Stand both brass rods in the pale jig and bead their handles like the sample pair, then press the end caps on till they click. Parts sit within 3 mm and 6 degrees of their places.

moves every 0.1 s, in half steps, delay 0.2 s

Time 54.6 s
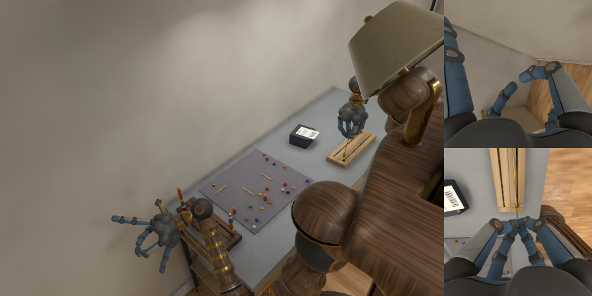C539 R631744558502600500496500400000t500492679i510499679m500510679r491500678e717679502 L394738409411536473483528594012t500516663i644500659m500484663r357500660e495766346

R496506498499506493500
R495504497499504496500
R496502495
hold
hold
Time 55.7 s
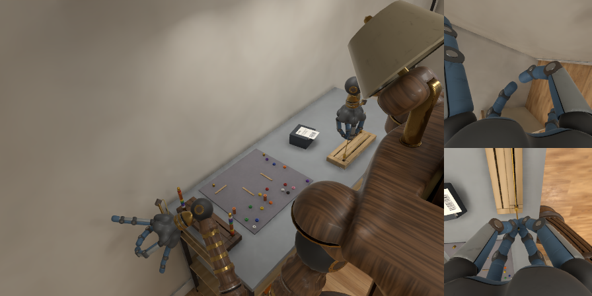C539 R630746558507600499493499400000t500492679i510499679m500510679r491500678e715679505 L394738409411536473483528594012t500516663i644500659m500484663r357500660e495766346

R500500497498502501500
R500502497498504501500
R502502499498504501500t499511494i492501496m500482489r508501496
R503500500t499512493i490501495m500480488r509501495
R503500500498500501500t499513491i488501493m500479486r511501493
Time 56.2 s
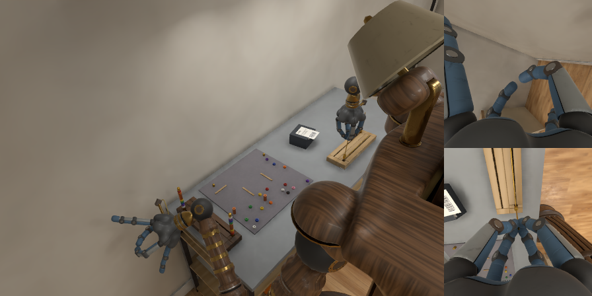C539 R630747558506600497491498400000t500492678i510499679m500510679r491500678e715679505 L394738409411536473483528594012t500516663i644500659m500484663r357500660e495766346

R502502499497500503500t499514491m500478485r512501493
R503502497498500504500t499514491
R504500499t499514492
R502502499498500501500t499514492
R499504498498500501500t499514492
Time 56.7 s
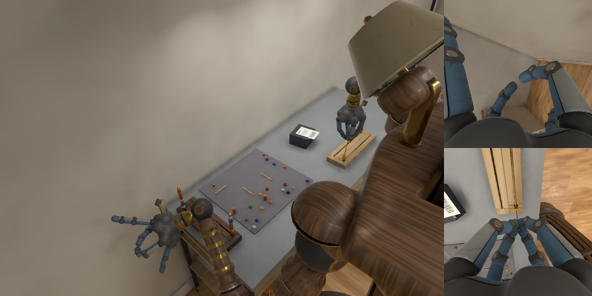C539 R631748559504600495490496401000t500492678i510499679m500510679r491500678e715681504 L393738409411536473483528594012t500516663i644500659m500484663r357500660e495766346

R497506497t499514491
R499508496502500499500t499514491m500477485
R498508494t499514491
R498506494503500497500t499514491
R498506494t499514491r511502494
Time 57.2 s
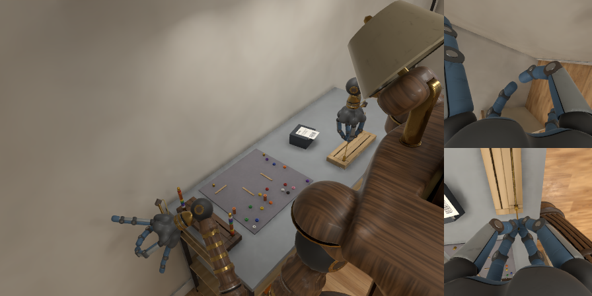C539 R631750559504600494490495401000t500492678i510499679m500510679r491500678e715682504 L394738409411536473483528594012t500516663i644500659m500484663r357500660e495766346

R496506495503500497500t499514491
R496508495503500497500t499514491
R498508494503500497500t499513491
R498508494503500497500t498513491r511501493
R498508494503500497500t498513491
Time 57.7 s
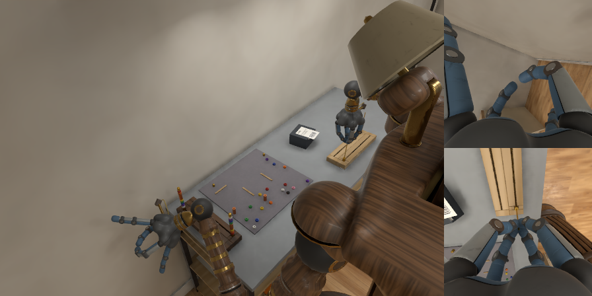C539 R630752558506600497490497401000t500493678i510500679m500510679r491500678e714683505 L394738409411536473483528594012t500516663i644500659m500484663r357500660e495766346

R498506494t498513492i489502494
R502498499498500501500t499513492
Rt499513492
Rt499514491i489501493r510501494
R500498497t498514491m500476484
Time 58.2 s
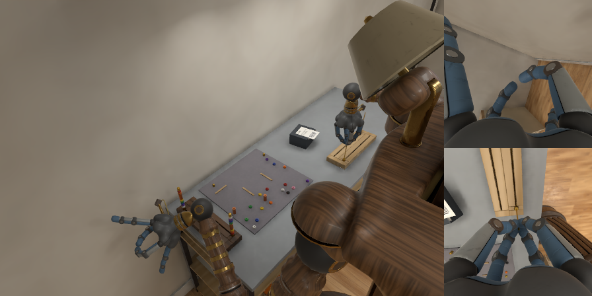C539 R630753558507600498490499401000t500492678i510500679m500510679r491500678e714683505 L393739409411536473483528594012t500516663i644500659m500484663r357500660e495766346

Rt498514491
Rt498514492i489501494
Rt499510494i494501497m500479487r505501497
Rt499490504i517501507m500502500r483501507
Rt500450511i572501510m500547510r431501511
Rt500414505i617500492m500577507r389500496
Rt500423499i610500477m500591499r384499474
Rt500448491i572500470r422499468
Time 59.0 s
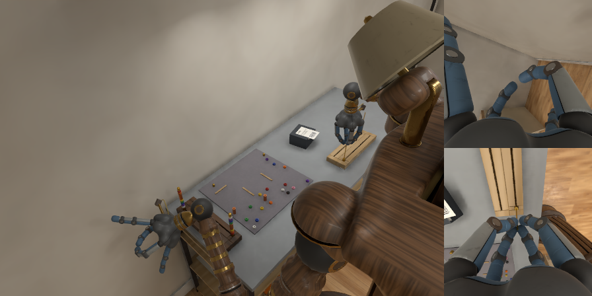C539 R630753558507600498490498401019t500478683i529500686m500517681r472501686e714683505 L393738409411536473483528594012t500516663i644500659m500484663r357500660e495766346

Rt500475493i533500479r464500478
Rt500490497i514500489m500513495r487500490
Rt500496498i506500494r494500495
Rt500497499i504500496
R500490497t500511499m500496499r499500499
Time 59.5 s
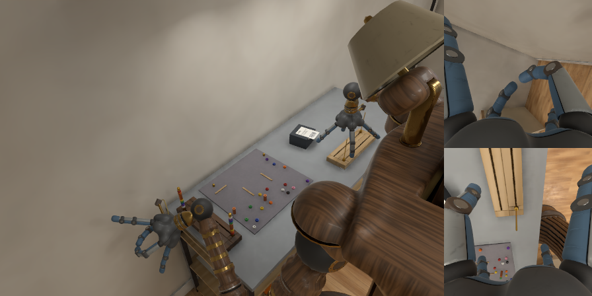C539 R630754558507600498490498401194t500393680i642500661m500607680r357500660e714683505 L394738409411536473483528594012t500516663i644500659m500484663r357500660e495766346

R502472496501500502500t500514500m500490500
R495450494502500506500t500512499m500489499
R484432490503498510500t500506499m500489499
R462442482502494509500t500503500m500489500
R433484472501490504500t500504500m500488500
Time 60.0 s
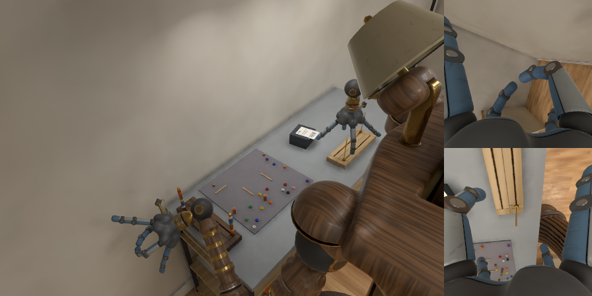C539 R630748558505600499490499401175t500405679i642500661m500600679r355500659e715681504 L394738409411536473483528594012t500516663i644500659m500484663r357500660e495766346

R413520465501486502500t500505500m500487500e454514551
R407534465500486500500t500507500m500488500e449518554
R410536465500488500500t500507500m500488500e443524554
R411536464498488501500t500508500m500488500e439528552
R413534463500486503500t500507500m500488500e432528550
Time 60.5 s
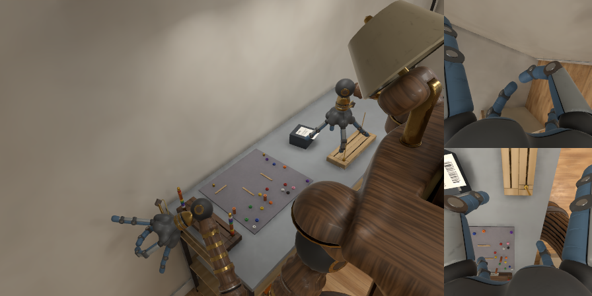C539 R611745551501600500500500400150t500412679i642500661m500582679r355500659e707682513 L393739409411536473483528594012t500516663i644500659m500484663r357500660e495765346

R413536463501486502500t500508500m500488500e427528549
R411536464501488502500t500508500m500488500e423528547
R411536464500488500500t500509500m500488500
R411536464500486500500t500509500m500488500
R411536464500486503500t500511500m500488500
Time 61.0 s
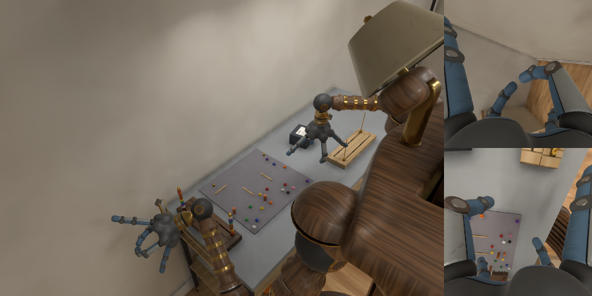C539 R586756542501600500512500401120t500424679i642500661m500564679r355500659e689689527 L394738409411536473483528594012t500516663i644500659m500484663r357500660e496766346

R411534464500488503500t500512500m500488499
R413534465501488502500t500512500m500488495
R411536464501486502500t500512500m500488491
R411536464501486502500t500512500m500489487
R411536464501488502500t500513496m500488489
